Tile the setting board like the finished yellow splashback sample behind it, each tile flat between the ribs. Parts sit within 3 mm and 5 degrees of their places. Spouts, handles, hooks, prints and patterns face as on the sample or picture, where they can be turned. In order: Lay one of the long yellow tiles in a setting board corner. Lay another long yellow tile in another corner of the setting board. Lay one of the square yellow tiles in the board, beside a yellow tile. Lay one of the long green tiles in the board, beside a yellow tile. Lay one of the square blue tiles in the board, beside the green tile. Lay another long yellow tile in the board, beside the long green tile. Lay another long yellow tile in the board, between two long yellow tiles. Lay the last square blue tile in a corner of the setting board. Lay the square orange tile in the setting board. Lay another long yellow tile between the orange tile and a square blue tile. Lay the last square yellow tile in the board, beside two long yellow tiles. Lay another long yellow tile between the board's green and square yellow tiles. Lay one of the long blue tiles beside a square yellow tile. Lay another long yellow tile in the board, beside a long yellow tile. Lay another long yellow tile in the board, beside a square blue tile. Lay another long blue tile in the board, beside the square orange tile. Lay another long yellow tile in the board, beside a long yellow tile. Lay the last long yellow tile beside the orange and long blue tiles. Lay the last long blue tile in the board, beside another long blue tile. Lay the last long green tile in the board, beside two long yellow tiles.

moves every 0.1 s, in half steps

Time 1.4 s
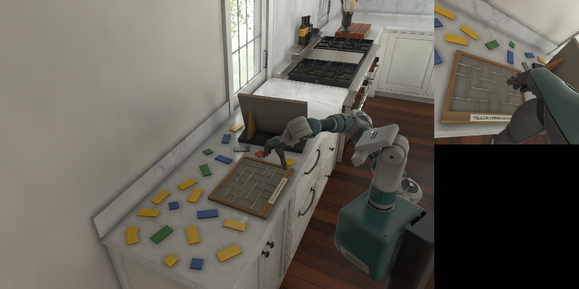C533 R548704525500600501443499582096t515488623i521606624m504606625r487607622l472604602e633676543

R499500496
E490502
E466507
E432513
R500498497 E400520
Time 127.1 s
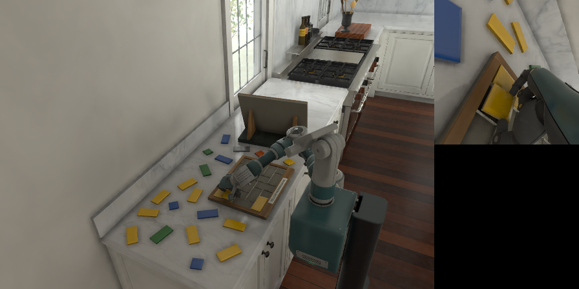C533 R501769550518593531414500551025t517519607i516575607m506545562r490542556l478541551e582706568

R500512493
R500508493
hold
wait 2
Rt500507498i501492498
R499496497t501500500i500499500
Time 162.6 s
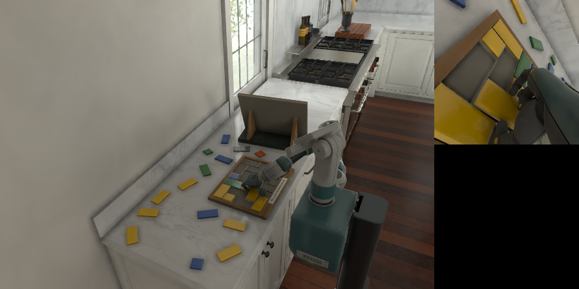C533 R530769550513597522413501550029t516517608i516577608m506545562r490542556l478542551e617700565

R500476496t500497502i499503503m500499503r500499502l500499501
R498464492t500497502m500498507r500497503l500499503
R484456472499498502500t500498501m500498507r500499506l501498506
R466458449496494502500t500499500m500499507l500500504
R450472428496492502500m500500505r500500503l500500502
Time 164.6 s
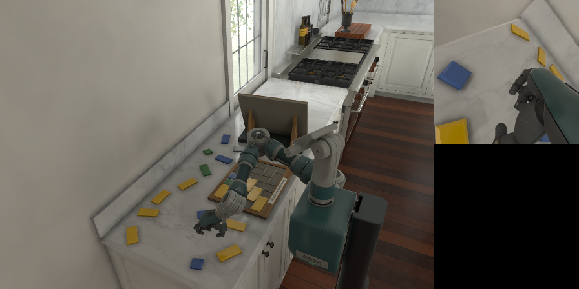C533 R477759476502600504403501523033t515514609i515580611m506543574r490540566l479539560e533693544

R445506420493492503500
R453514432496492502500
R469524455496494502500
R484530476
R496522491
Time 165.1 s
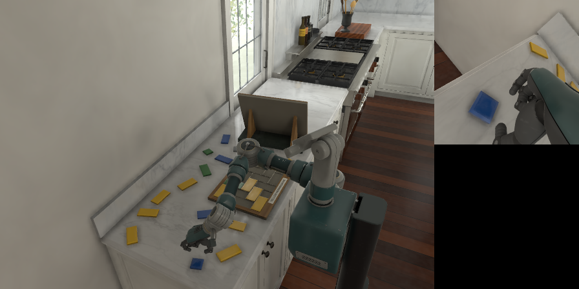C533 R466764462500600500401500517033t515514609i515580611m506543574r490540566l479539560e523698533

hold
hold
hold
hold
R500500500
hold
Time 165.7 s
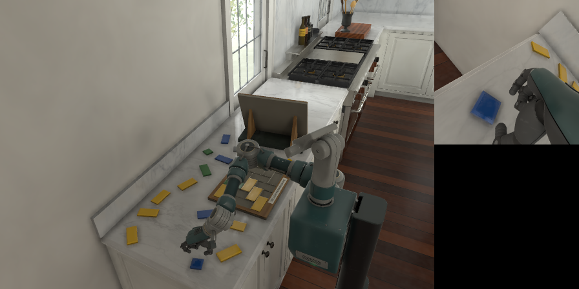C533 R466765462500600500401500517033t515514609i515580611m506543574r490540566l479539560e523699533

hold
hold
R500526496500502500500
R497550493
R497554493500504500500
R496540495
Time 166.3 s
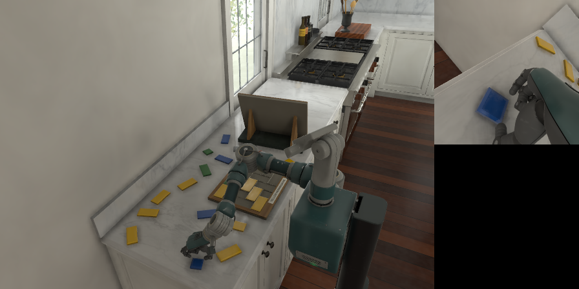C533 R465773461500600500402500519033t515514609i515580611m506543574r490540566l479539560e521703531

R500526496
R501516498
hold
Ri500501500
R501506498
hold
Rt501503498i501497498
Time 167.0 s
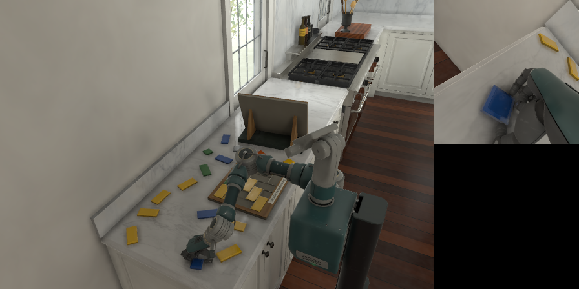C533 R465776461500600500402500519033t515514609i515580610m506543574r490540566l479539560e521706531

Rt501505498i501495498
Rt501505498
Ri500496500
Rt500503499i500497499
Rt500508498i501492498m500500498r500500498l500501498
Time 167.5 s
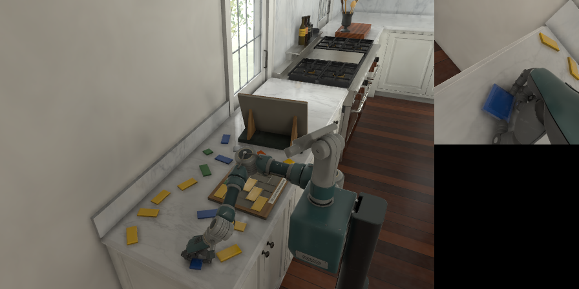C533 R465777461500600500402500519026t516518607i516576608m506543574r490540566l479539560e521706531

Rt501513497i502487496m500500497r500500497l501500497
Rt501514496i502486495m500500497r500500497l501500497
R501496498t501514496i502485495m500500497r500500497l501500497
R501482498m500500497r500500497
R503462499m500500497r500500497l500500498
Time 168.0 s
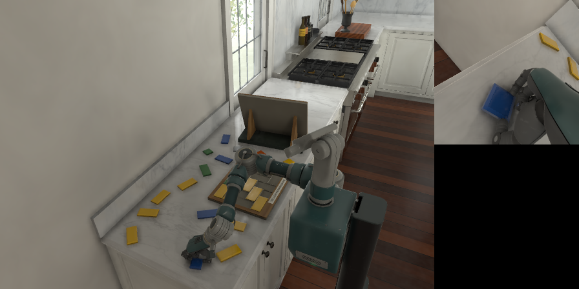C533 R465775461500600500402500519025t517520607i516575607m506543569r491540562l479539555e521705531

R507440504500498500500m500500497r500500497l500500498
R515428514500496500500
R534434537500494500500m500500497r500501497l500501498
R552452562501490498500
R561474577504488498500
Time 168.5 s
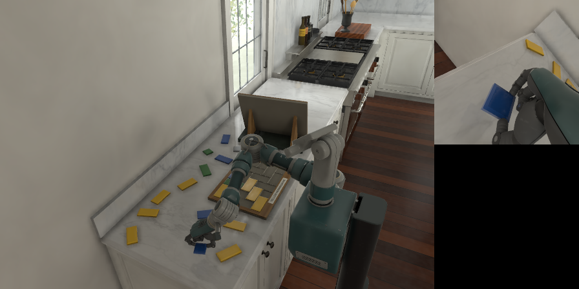C533 R472760469500600500401500515025t517520607i516575607m506543565r491540558l479540552e529695541

R565492582504490498500m500501498r499501499l500501499
R565500582504492498500
R564500580504496498500
R566500580504500498500m500501499r500502499l500501499
R566500580504504498500e604494551
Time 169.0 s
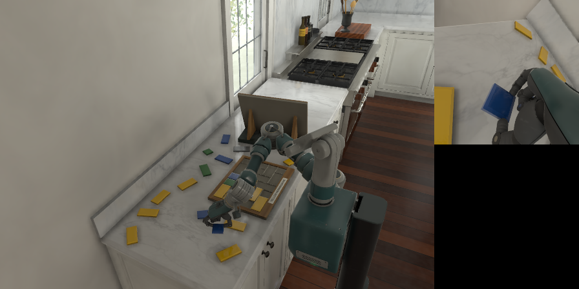C533 R489759491502600503400501509025t517520607i516575607m506545563r490542557l478541551e553693559

R565500582505506499500e609494545
R565500582505508499500e612500535
R566502580505510499500e618504529
R566500580505510499500
R565500582505510499500
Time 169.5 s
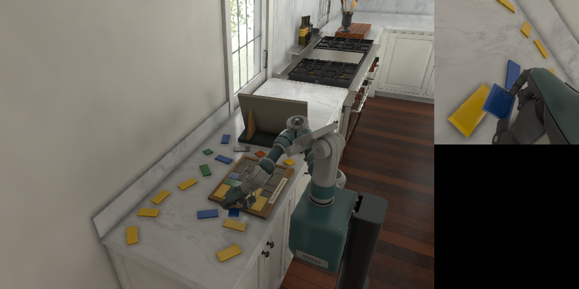C533 R507759514503600507401501517026t517520607i516575607m506545563r490543556l478542551e584693568

R565500582505510499500
R566500580505510499500
R566498580505510499500
R566498580505510499500
R566500580504512500500
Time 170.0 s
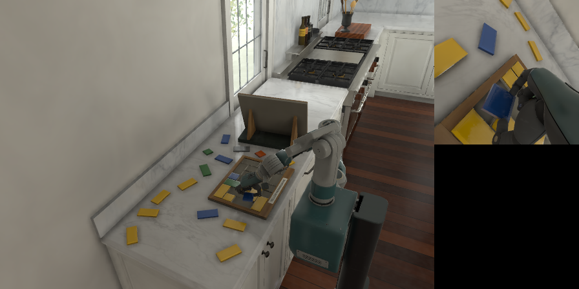C533 R524759536504599511403501526026t517520607i516575607m506545563r490543556l478542551e619699564

R566500580504512500500
R566500580505510499500
R565498582504510498500e591530443
R565498582504510498500e579532443
R566500580505512499500
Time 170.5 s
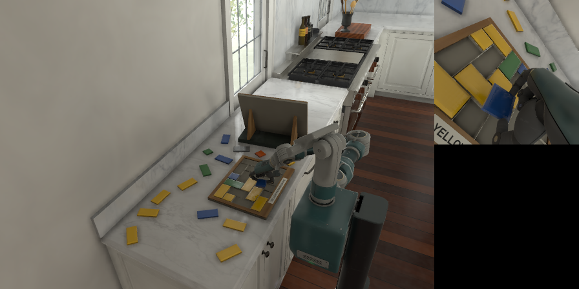C533 R542759559506599514406501535026t517520607i516575607m506545563r490543556l478542551e644707550

R566500580505512499500
R566498580505510499500
R565498582505510499500e537514459
R564498580505510499500e531514465
R563502578504510498500e525512471
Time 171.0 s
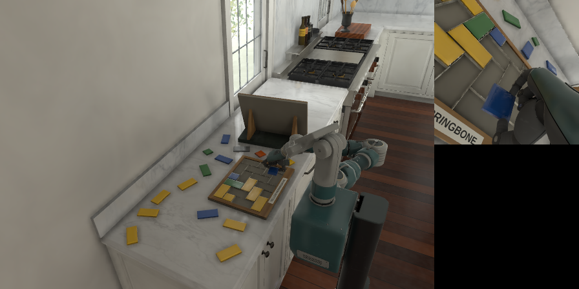C533 R560759581509598518410500544026t517520607i516575607m506545563r490543556l478542551e656710538

R557508572504510498500e519488481
R547518561505508499500e511450493
R530530539503506499500e504452500
R513532517e498482503
R502522504e498496503
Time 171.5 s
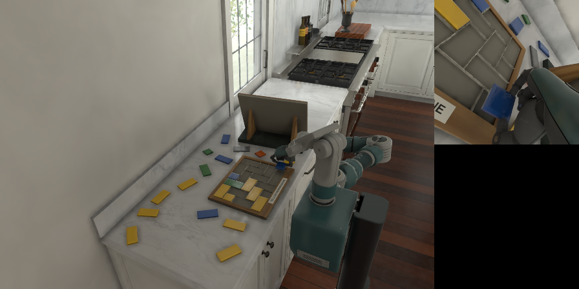C533 R570765595511598519413500550026t517520607i516575607m506545563r490543556l478542551e658704536

hold
hold
hold
hold
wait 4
R500510500501500498500
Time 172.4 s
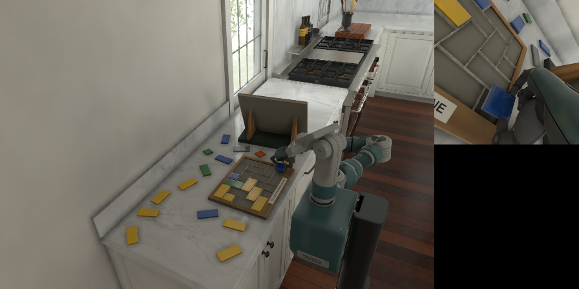C533 R570766595511598519413500550026t517520607i516575607m506545563r490543556l478542551e658704537

R502522501502502497500
R503524499
R501518498
R499512495t499514496
R497508493
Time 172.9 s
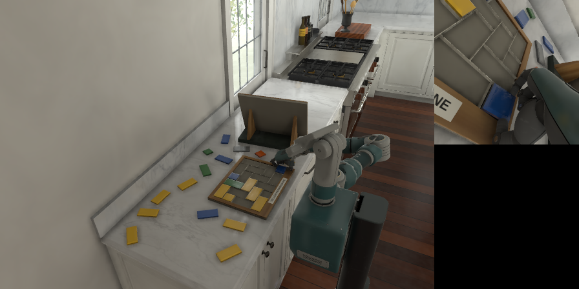C533 R571772595513597520414501550026t516520607i516575607m506545563r490543556l478542551e657703538

hold
hold
hold
Rt500507498i501492498
R499496497t501500500i500499500
Rt499499500i500501500
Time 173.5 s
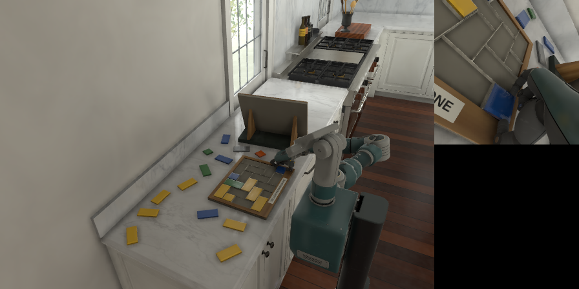C533 R571772595512597520414501550026t515519607i516576608m506545563r490543556l478542551e657703538

R499494497t499498501i500502500
R499492497i500502500
R499490497t500497502i500502502
R499484497t500497502i499502502m500500501r500500501l500500501
R501474498i499502502m500499505r500498504l500498504e503506495
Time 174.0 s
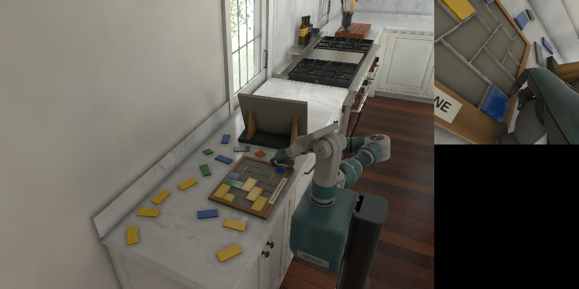C533 R571769595512597520414501550032t515515609i516579609m506545563r490543556l478542551e657703537

R499464497t500498501m500498507r500499503l500499503
R499458497m500498508r500498506l501498505
R499460497m500500506l500500503
R499468497m500500504r500500504l500500503
Rr500500502l500500502
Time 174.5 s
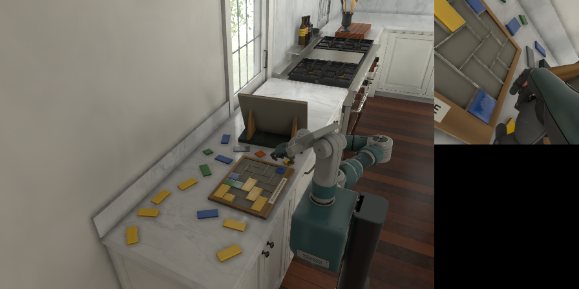C533 R571760595513597520414501551033t515513610i515580610m506543573r490540563l478540557e658703536

R499494497m500500501r500500502
Rr500500502
Rl501500501
Rr500500501
Rt501498503i500503505m500500505
Rt502492510i502511512m499505523
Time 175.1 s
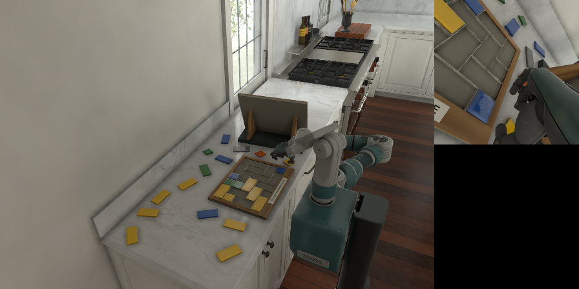C533 R571759595513597520414501551034t515513611i515582612m506543575r490540566l479540559e658703536

Rt501484513i504519513m499528543l500499500
Rt500479509i505517508m500552542
Rt499484503i506511502m501554525
Rt500492500i505505500m501533506l500500501
Rt499497499m501516500
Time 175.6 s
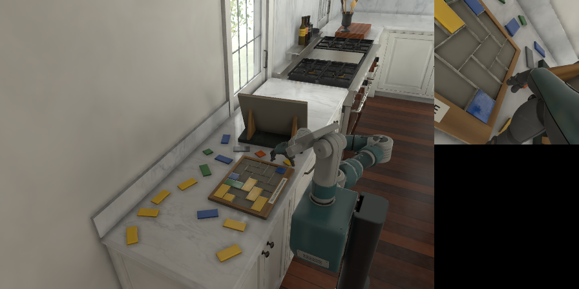C533 R571759595513597520414501551096t516489623i522605624m506600626r490540566l479539559e658703536

hold
hold
Rt500499500
R495500504500502500500t500511502i500495501m500494500
R489498519499506502500t500517502i500489501m500489500
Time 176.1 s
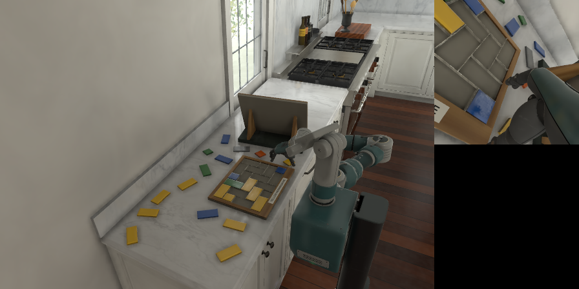C533 R570759595513597520414501551096t515490623i523602626m506605625r490540566l479539560e658703536

R478498540495512504500t500515501i500490500m500488500
R470498561491520506500t500511500m500488500
R462500575490524508500t500510500i500493499m500488500
R457498586490528508500t500506500i500490500m500488500
R454496591489530510500t500505500i500490500m500495500
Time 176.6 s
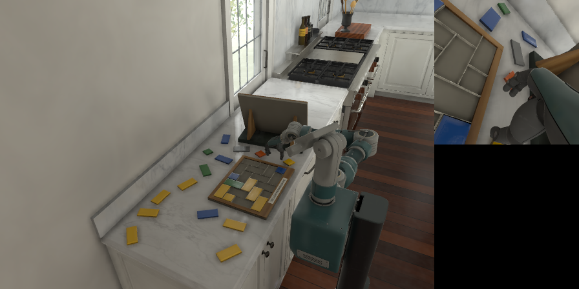C533 R562760612510599510425501566059t515511625i523586626m506585625r490540566l479539560e646702549

R453496593491532511500i500496500m500496500
R455496590493530512500t500501500i500501500m500499500
R460498581494528510500t500508499i500497499m500494499r500500498l500500498
R469500567497524510500t500501500i500498500m500499500r499500500l500500499
R477504549498518508500t500510498i500493499m500494499r500500498l500500499
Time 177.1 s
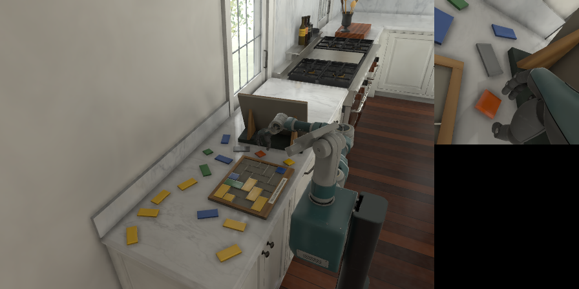C533 R551760635502600501444501583047t515517624i523580625m506579625r490540565l478539559e627702561

R487504529500512504500t500496500i501500500m500501500r500500501l500500501
R495502511
Rm500503501
Ri500501500
Rl501500500
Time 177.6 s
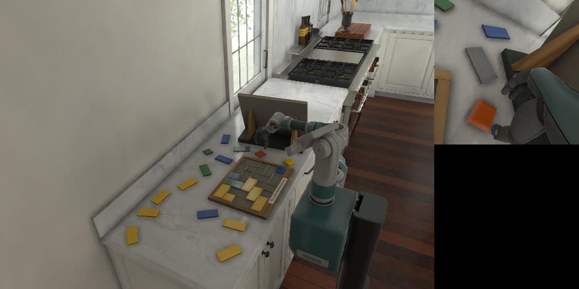C533 R549761640500600500449500586051t515514624i524580625m506580625r490540566l478539560e623702562

R499498497
R499500497
R497520493
R497544489
R496550488
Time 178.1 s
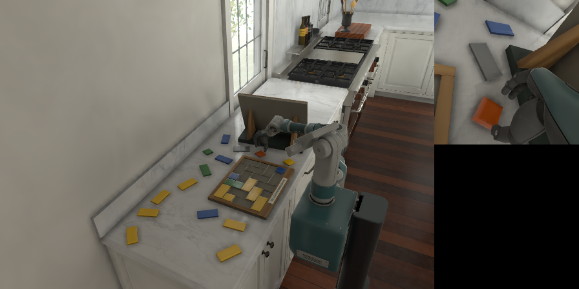C533 R549767639500600500449500586052t515513624i524580625m506580625r490540566l479539560e622702563

R496542491
R498528492
R500514496
R500504496
hold
hold
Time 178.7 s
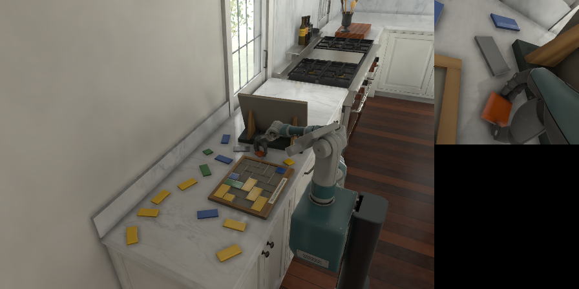C533 R548773638500600500449500586052t515513624i524580625m506580625r490540566l479539560e621704563

Rt500503500i500498500m500498500
Rt500505500i500495500m500495500
Rt500505500
Rt500505500i500495500m500495500
Ri500495500m500495500
Rt500499500i499500500m500498500
Rt500505500i499499500r500500499
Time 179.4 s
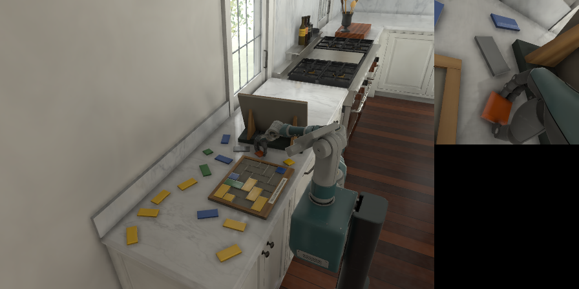C533 R548773638500600500448500586044t515516625i524574625m506575626r490540566l479539560e621704563

Rt501510499i499498500m500497499r500500497l500500497
Ri500497500
R500486496t501510499i500495500m500495499r500500497l501500497
R500470496500498500500i500494499r500500497l501501498
R498450487503496499500t500509499r500500497l501501498
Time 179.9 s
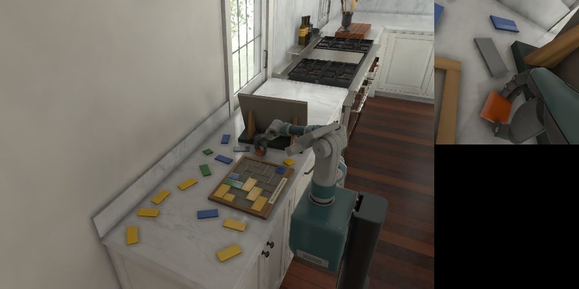C533 R548770638500600500448500585042t515517625i524574626m506575625r490540562l479540556e622703563

R499438474504492498500r500500497l500500498
R499446455504482493500r500500497l500500498
R498466438506474490500
R496484430509470489500i499496499r500501498l500501498
R497494428509470489500
